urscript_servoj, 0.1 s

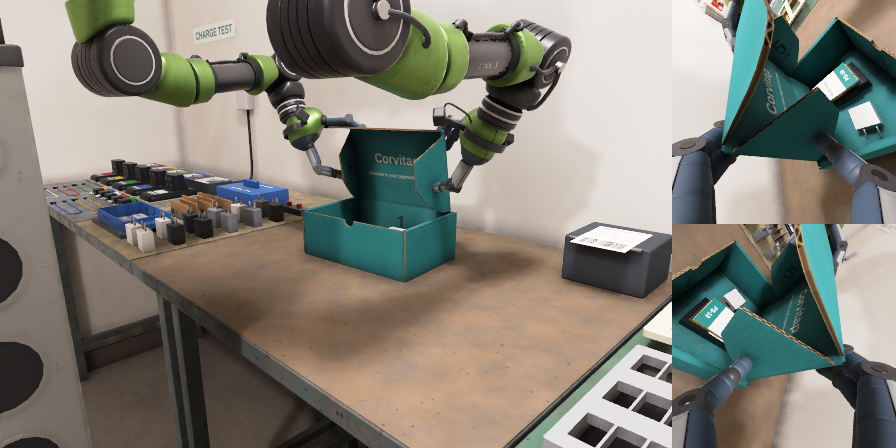R joints 1 9 84 26 -100 -55, 547 -67 177, 27 83 -49, 50 31 81, 67, tips 0 -43 145, 12 41 146, -12 41 146. L joints 9 1 94 27 -99 -51, 524 130 178, 44 -75 -49, -56 19 -81, 67, tips 0 43 146, 12 -42 146, -12 -41 147. Torso joints 807. Base. Camera -136 -575 299, 63 73 -26, 75 -66 -3
servoj([0.0211, 0.1537, 1.4687, 0.4555, -1.7387, -0.9672]) # right
rq_move(119) # right
set_thumb([0.000, -0.043, 0.145]) # right
set_index([0.012, 0.041, 0.146]) # right
set_middle([-0.012, 0.041, 0.146]) # right
servoj([0.1648, 0.0139, 1.6384, 0.4643, -1.7338, -0.8879]) # left
rq_move(120) # left
set_thumb([0.000, 0.043, 0.146]) # left
set_index([0.012, -0.042, 0.146]) # left
set_middle([-0.012, -0.041, 0.147]) # left
set_torso([0.807])
set_base([0.000, 0.000, 0.0000])

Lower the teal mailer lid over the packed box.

servoj([0.0680, 0.1070, 1.4336, 0.5122, -1.5709, -1.3342]) # right
rq_move(120) # right
set_thumb([0.000, -0.042, 0.146]) # right
set_index([0.012, 0.042, 0.146]) # right
set_middle([-0.012, 0.042, 0.146]) # right
servoj([0.2138, -0.0347, 1.5991, 0.5130, -1.5625, -1.2585]) # left
set_base([0.000, 0.000, -0.0001])
